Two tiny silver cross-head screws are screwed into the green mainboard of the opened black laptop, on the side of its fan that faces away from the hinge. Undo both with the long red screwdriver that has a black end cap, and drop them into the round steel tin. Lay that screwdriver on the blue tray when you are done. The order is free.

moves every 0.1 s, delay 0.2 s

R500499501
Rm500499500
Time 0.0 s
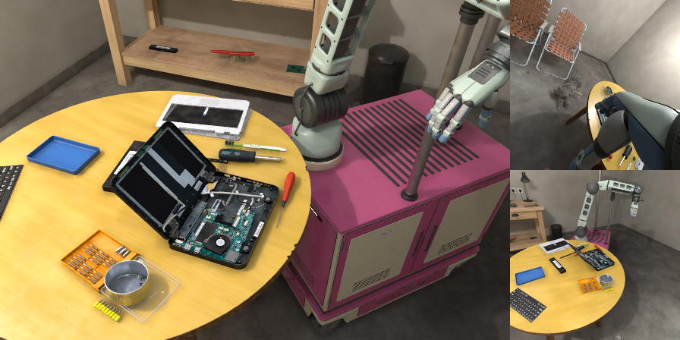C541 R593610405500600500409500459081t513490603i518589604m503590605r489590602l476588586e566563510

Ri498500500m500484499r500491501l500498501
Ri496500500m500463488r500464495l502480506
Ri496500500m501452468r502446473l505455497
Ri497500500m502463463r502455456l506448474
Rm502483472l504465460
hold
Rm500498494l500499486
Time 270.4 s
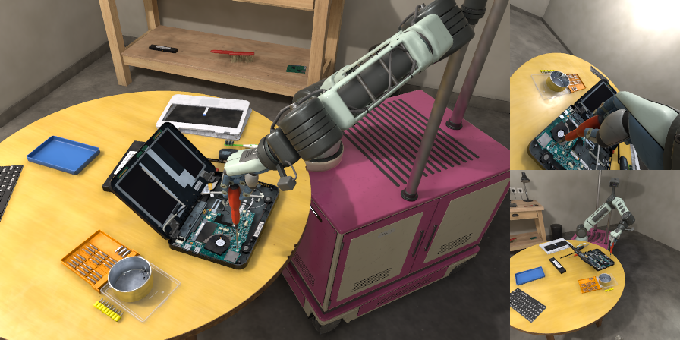C541 R493646401491599509404489524002t514533604i516562608m505534553r492532549l482532545e597591467

R500500501
R500500501
hold
hold
hold
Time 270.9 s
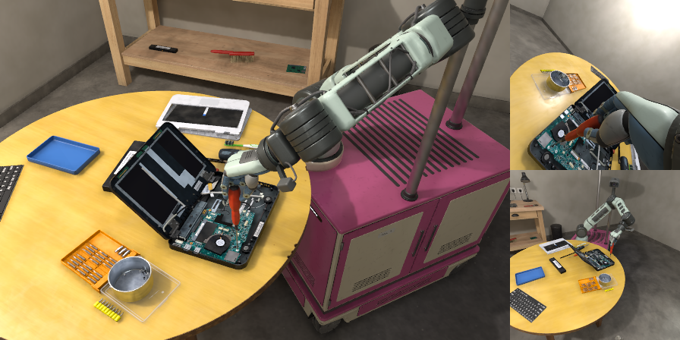C541 R493646401491599509404489524002t514533604i516562608m505534553r492532549l482532545e597591467

hold
R500498501
R500497501
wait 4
R500500501
hold
R501500501
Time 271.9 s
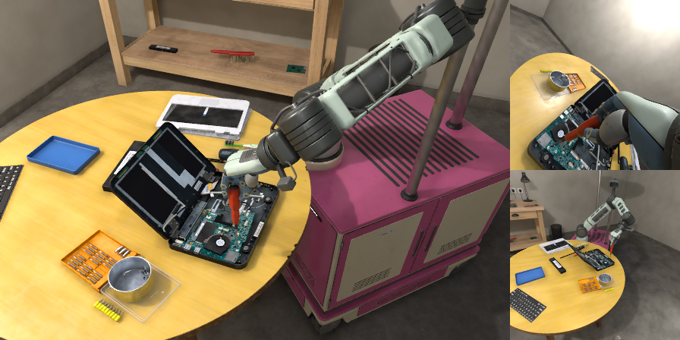C541 R493646401491599509404489524002t514533604i516562608m505534553r492532549l482532545e597591467

R501500501
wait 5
R500500501
R500500501500499500500
R501500501500496500500
R501501502500491500500m499500500
R501500503499485500500
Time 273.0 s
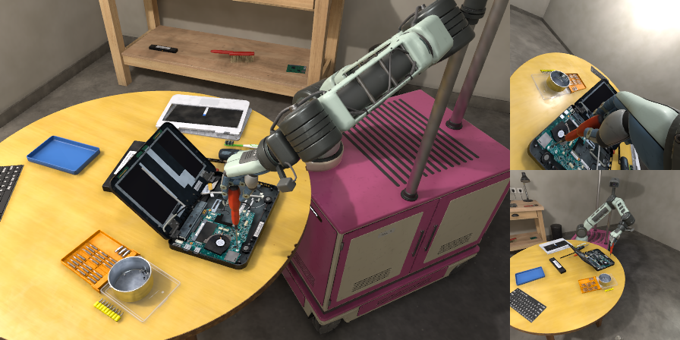C541 R493646401491599509403489524002t514533604i516562608m505534553r492532549l482532545e597591467

R501500503499480500500m499500501
R501500503500476500500
R501500502500474500500
R500500503500474500500
R500500503500474500500
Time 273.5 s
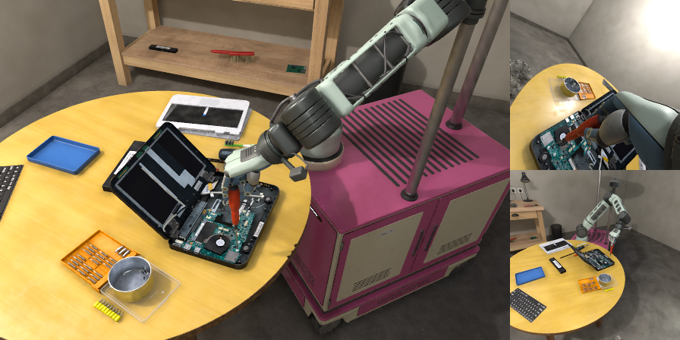C541 R493646402489599506401489499002t514533604i516562608m504534554r492532549l482532545e595583478

R501500503499473500500
R500500503499473500500
R500500503500474500500
R500500503500474500500
R499500503500473500500
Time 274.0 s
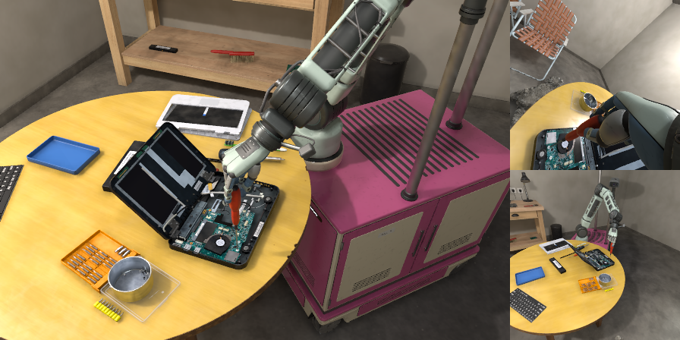C541 R493647403487599499415489448002t514533604i516562608m504534554r492532549l482532545e580569498

R499501502500473499500
R499501502500474499500m501500499
R499500503500474500500
R499500503500474500500m502500499
R499500502500473500500
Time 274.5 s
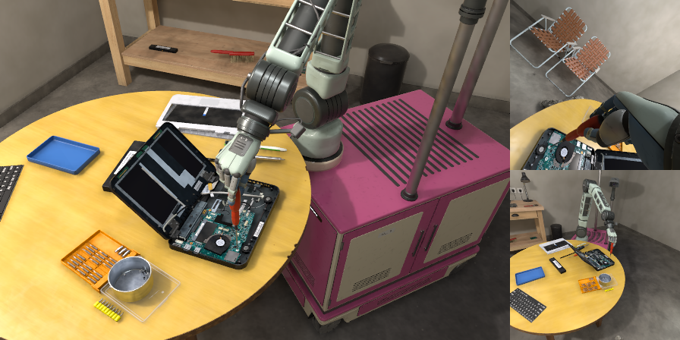C541 R492647403489599494449489414002t514533604i516562608m504534554r492532549l482532545e555562514

R499501500500473499500
R499501499500473499500
R499500500500473499500
R498500499500473500500
R498501499500473500500m498500501
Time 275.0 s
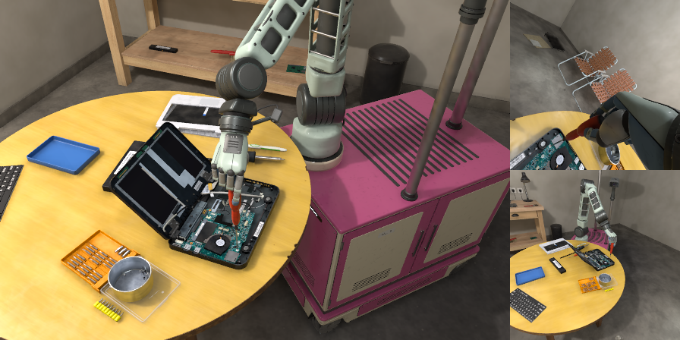C541 R492647404493599490496490401003t514533604i516562608m506534553r492532549l482532545e548562514

R498501499500473499500
R499501499500473499500m498500502
R499501499500473499500m498500502
R499501498500474500500
R499501498500474500500m500500501
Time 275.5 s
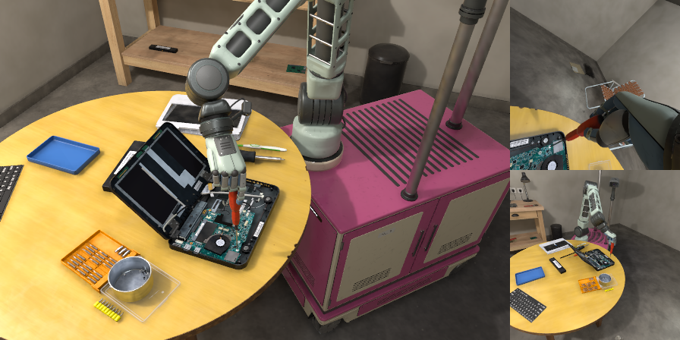C541 R491647404499599488544489411002t514533604i516562608m504534554r492532549l482532545e545565501

R499501498501473500500m502500499
R499502498501474499500m502500497
R499501498500478499500m502500497
R500501499500482500500m502500497
R501501500501488500500
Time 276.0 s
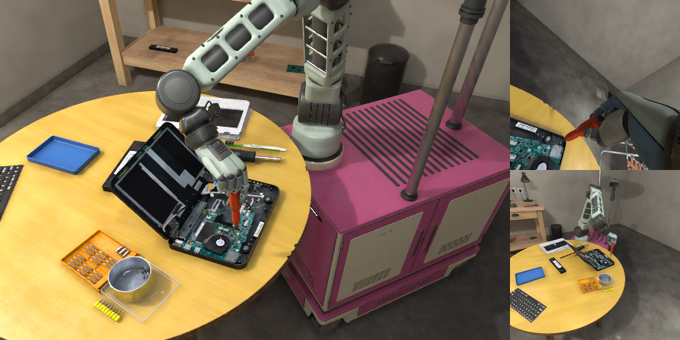C541 R490647403505599488580489441003t514533604i516562608m505534554r492532549l482532545e539571487

R501501500501494500500m500500501
hold
Rm498500504
Rm498500505
Rm498500505
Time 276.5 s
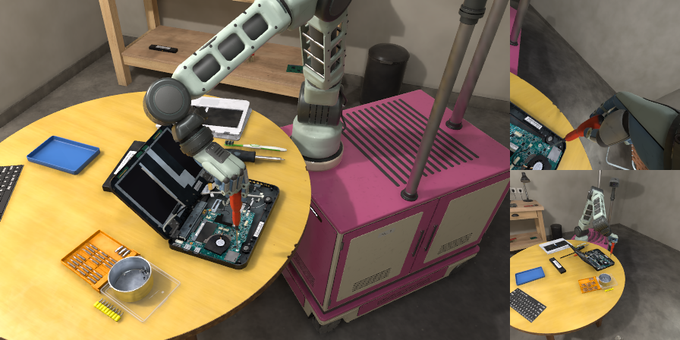C541 R490647402507599490590489458002t514533604i516562608m506534552r492532549l482532545e537573481

R500500500
R500497500m499501501
R500494501m500501498e503501496
R501492501m501500496e505501496
R502491501500503500500e507500498
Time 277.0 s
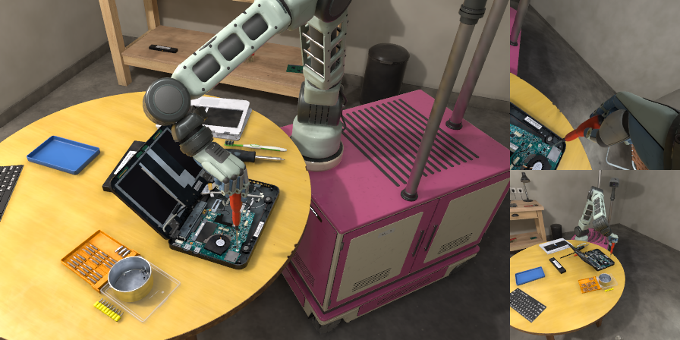C541 R490646402507599490590489457002t514533604i516562608m503534557r492532549l482532545e537573481

R501491502500510500500e512497503
R502489502500522500500e518490516
R502486503500537500500e522482536
R503483505500547500500e523477553
R504483505500549500500e520478561
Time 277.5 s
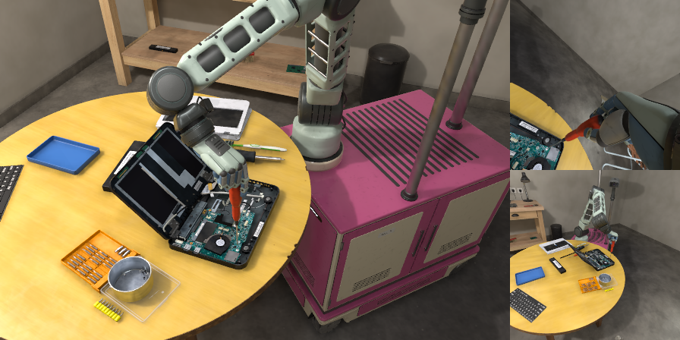C541 R490642402505599489582489443003t514533604i516562608m504534553r492532549l482532545e543572483

R504486503499546500500e513483559
R503491502499539501500e505489548
R504493502500534501500e500493539
R504493501500530500500e498495530
R503495500500527500500e497497520
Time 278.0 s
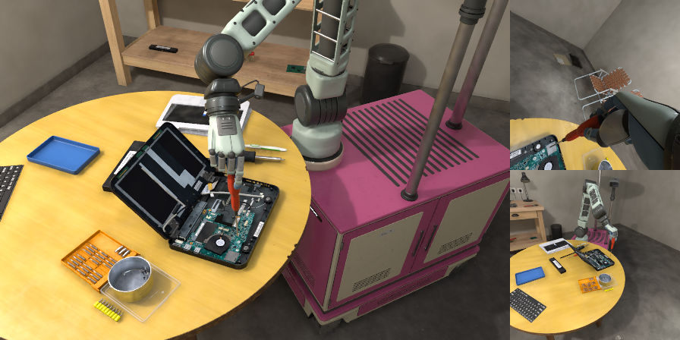C541 R491636404496599489512489401003t514533604i516562608m504534553r492532549l482532545e551562511

R503497499500525500500
R503497499500524501500
R503498500500524501500
R502499499500526500500e512501493
R501500499500528500500e527502482
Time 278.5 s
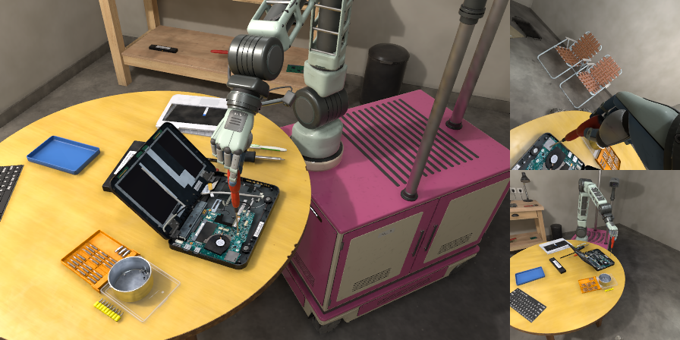C541 R492634404491599493463490408002t514533604i516562608m504534553r492532549l482532545e550561522

R502501498500529500500e542505472
R502503498500534500500e558512458
R502505498500539500500e569522443
R502508497500544501500e567533433
R502511497500548501500
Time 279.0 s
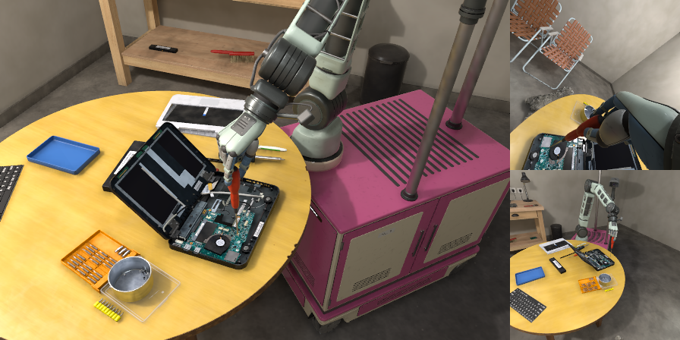C541 R493635403489599498421490439002t514533604i516562608m504534553r492532549l482532545e567563510

R500513497500547500500
R500513497500543499500
R500512498501536500500
R500509499501527500500e501528462
R499505500500517500500
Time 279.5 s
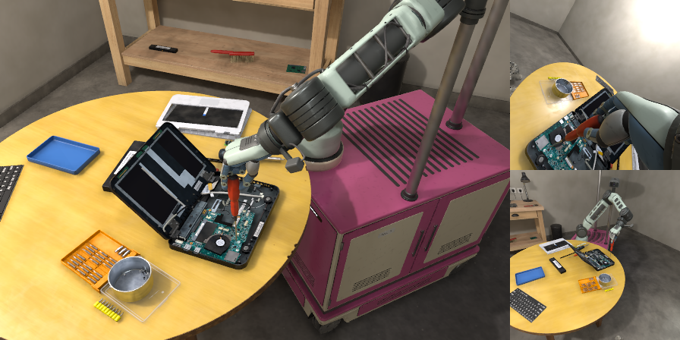C541 R493640402491599507402490517003t514533604i516562608m504534553r492532549l482532545e593584474

R499502501500510500500
R500500500500505500500
R501499501
hold
hold
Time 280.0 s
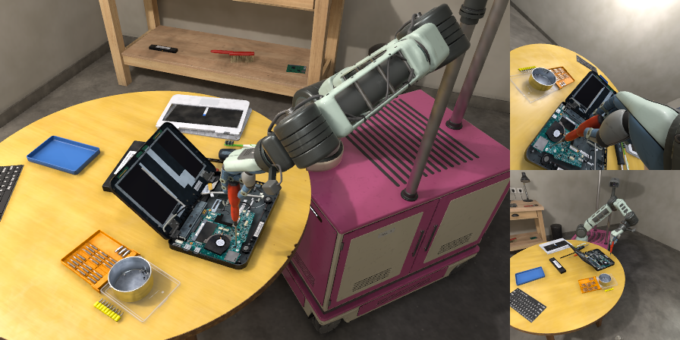C541 R493644401493599510412489547003t514533604i516562608m504534553r492532549l482532545e594594462

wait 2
R500500501
R501501501
R501502501
R501502501
R500502501
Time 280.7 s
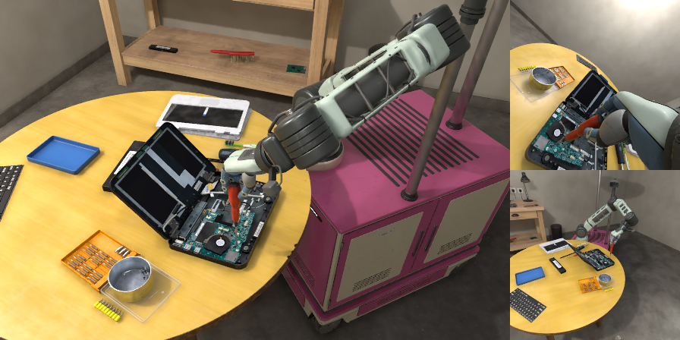C541 R493644401493599510412489547003t514533604i516562608m504534553r492532549l482532545e594594462

R500502501
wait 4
R501499501
hold
hold
R501500500
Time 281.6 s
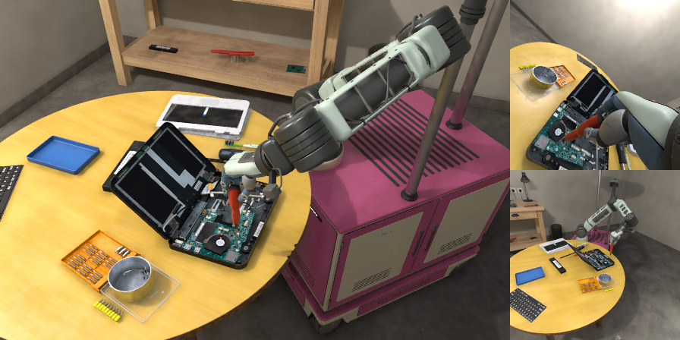C541 R493646401493599510412489547003t514533604i516562608m504534553r492532549l482532545e594595461

hold
hold
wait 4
R500500501
hold
R500501502500499500500
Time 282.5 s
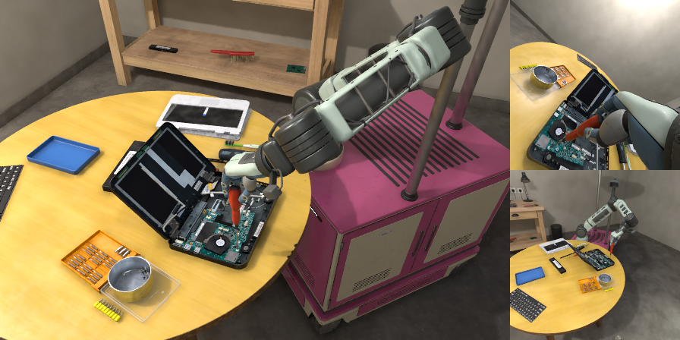C541 R493646401493599510412489547002t514533604i516562608m504534553r492532549l482532545e594595461

R501501502500496500500m500500501
R501500502500491500500
R501500502500485500500
R501500503500480500500
R501500503500475500500m501500501
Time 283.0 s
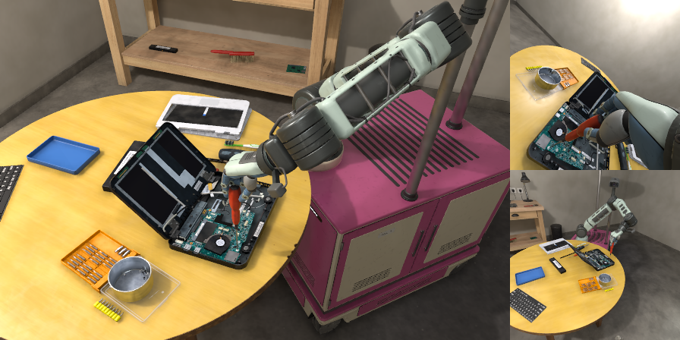C541 R493646401492599509408489538002t514533604i516562608m504534554r492532549l482532545e595593463

R501500503500473500500m501500500
R501500503500473499500
R500500503499473499500
R500500503499473500500m499500500
R501500503500473500500m498500499
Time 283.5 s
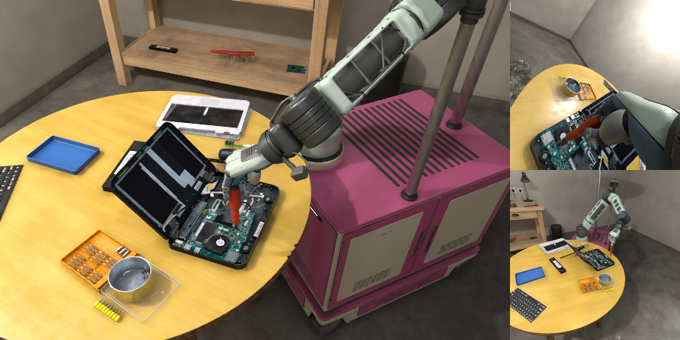C541 R493646402489599505401490493002t514533604i516562608m505534554r492532549l482532545e593582479

R500500503500473500500
R499500503499474500500m498500499
R500500503499473500500m499500500
R500500503500474500500m501500500
R499501503500473500500
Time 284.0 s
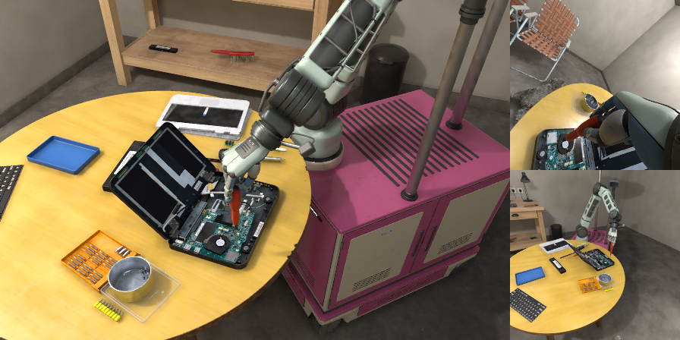C541 R493647403488599499417489446003t514533604i516562608m503534553r492532549l482532545e578568499

R499500502500473500500m502500501
R498500503500473499500m502500501
R498500503500474499500
R499500502500474500500m501500501
R499500502500473500500m500499501
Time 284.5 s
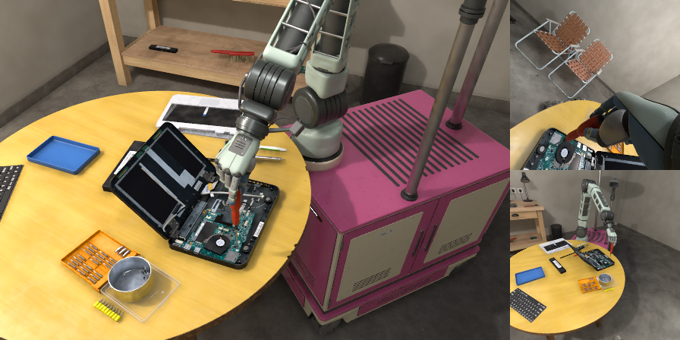C541 R492647404490599494453490412003t514533604i516562608m505534554r492532549l482532545e554562515

R499501501500472500500m498499501
R498501500500472499500
R498500499500473499500m498501499
R499501499500473499500m499502498
R499501499500473500500
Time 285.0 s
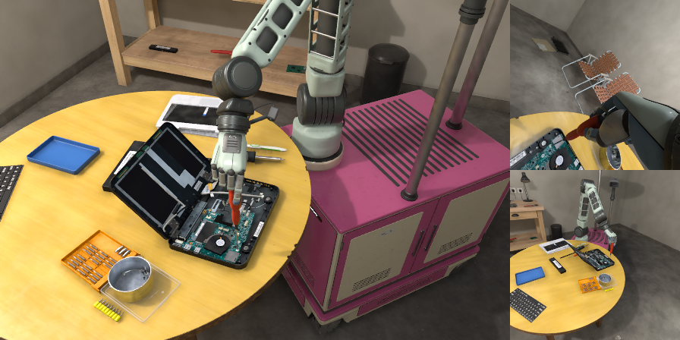C541 R491647404494599490501490401002t514533604i516562608m504533555r492532549l482532545e548562514

R498501499500474500500m501501498
R498501499500473499500
R498501499500472499500m502498500
R499501499501473500500
R499501499501473500500m500498502
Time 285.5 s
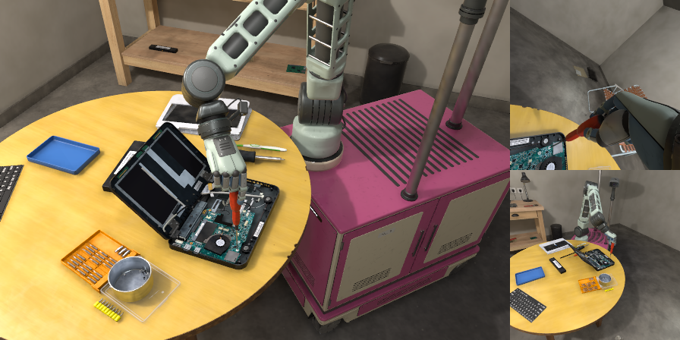C541 R491647403500599487549489413003t514533604i516562608m505535552r492532549l482532545e544565501

R499501499501473499500m498499503
R499501498501473499500m498500503
R500501498500473500500m498501503
R500502498500475500500m499502501
R500501498501477500500m500503500
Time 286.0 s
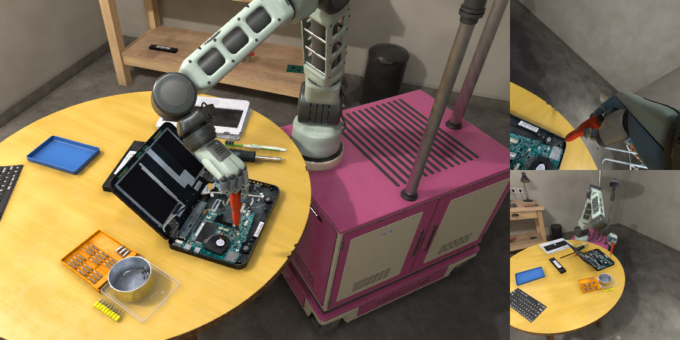C541 R490647402506599489585489448002t514533604i516562608m504533555r492532549l482532545e539571486

R500501499502482500500
R501501500501488500500
R501501501501493500500m502497498
R500501501
Rm502496498
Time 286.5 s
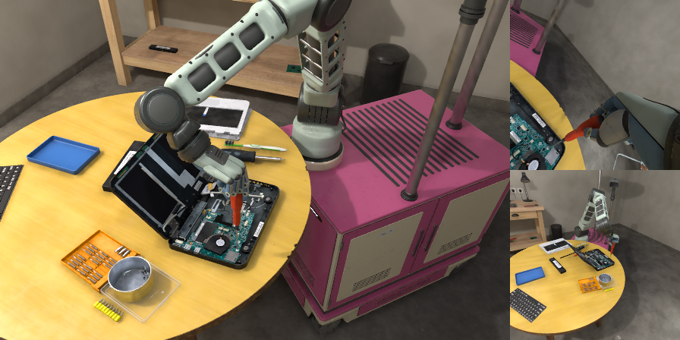C541 R490647402509599491597489478003t514533604i516562608m504536555r492532549l482532545e535577476

Rm502497498
Rm501498499
R501500501m499501500
R501497501
R500494501e504501497
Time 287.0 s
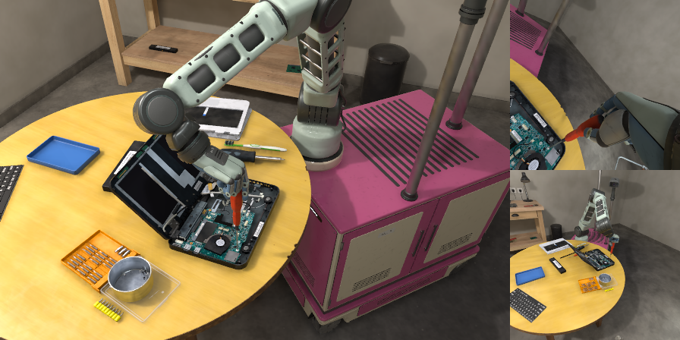C541 R490647402509599492597489480001t514533604i516562608m506531553r492532549l482532545e534577476

R500491501m498503502e506501496
R502491501500504500500m498504502e508500498
R501492502500511500500e512497502
R501490502500522500500m500502501e522493507
R502485504500537500500m501499500e529485522
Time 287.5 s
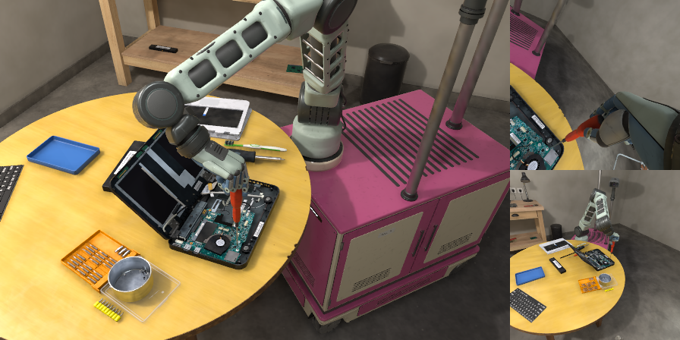C541 R490643402509599492596489475003t514533604i516562608m503536554r492532549l482532545e537577475

R503483505500546500500m501498499e530477541
R503484505500549500500e526475553
R503487504500547500500e521478557
R503488504500546500500e514481559
R503491503500541501500e504485556
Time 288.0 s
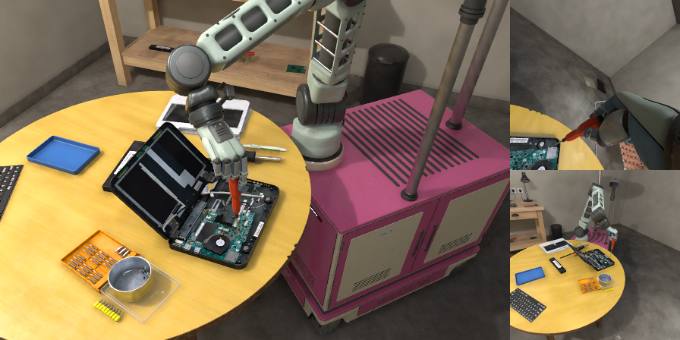C541 R491637403501599488553489416003t514533604i516562608m504535554r492532549l482532545e550568490

R504494502500534501500
R504496500500528501500
R503497500500526501500
R503497500500525501500
R503499499500525500500
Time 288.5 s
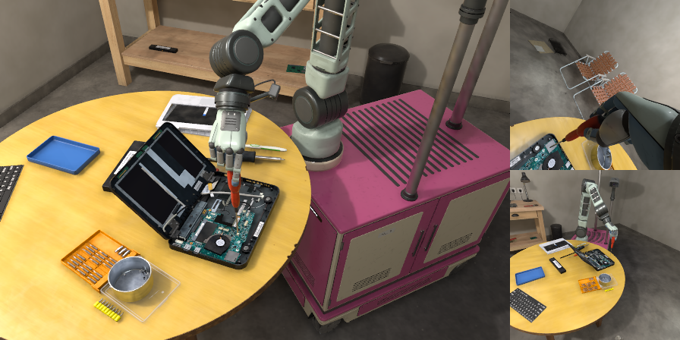C541 R492634404494599491490490401003t514533604i516562608m504535554r492532549l482532545e553562515

R503501498499524500500e525502491
R503501499500524500500e538505482
R503501499500528500500e552510471
R504504498500536500500e567520455
R504507497500543500500e570530444
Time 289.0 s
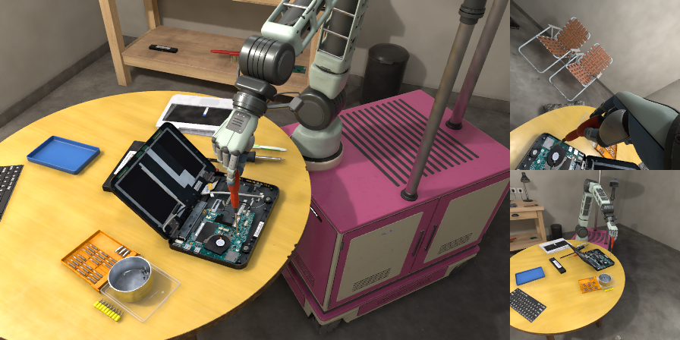C541 R492634404490599494447490416003t514533604i516562608m504535554r492532549l482532545e562562515

R503510497500548500500e559537438
R501511498500542500500e540534446
R500506499500523501500e514517473
R500501500500507500500e494499498
R500499501500503500500e489494504
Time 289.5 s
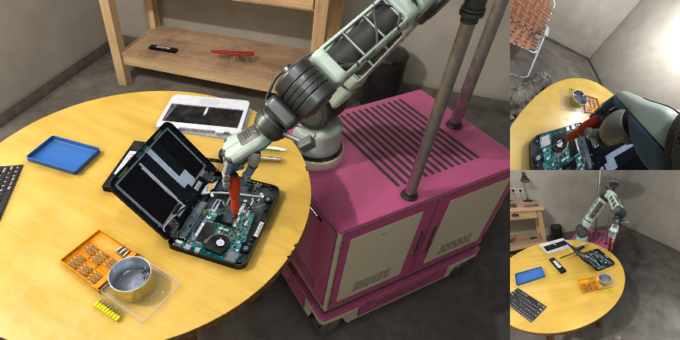C541 R493639403488599502404489474003t514533604i516562608m504535554r492532549l482532545e593577488

R501504500501516500500e504510482
R501510498500532500500e516529456
R501511497500533500500e515533453
R501508499500524500500
R501504500500514500500
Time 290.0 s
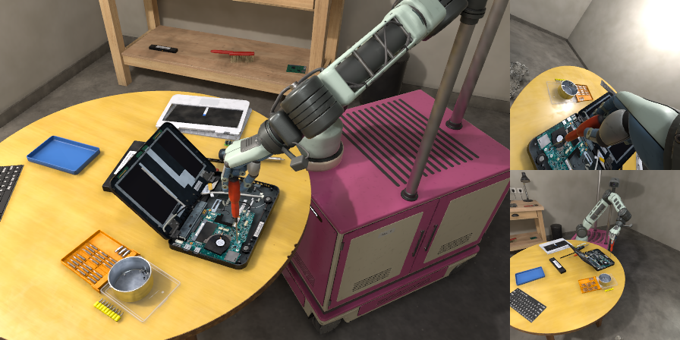C541 R493642402489599506401489506003t514533604i516562608m504535554r492532549l482532545e595582479

R500501501500507500500
R500499501
hold
hold
hold
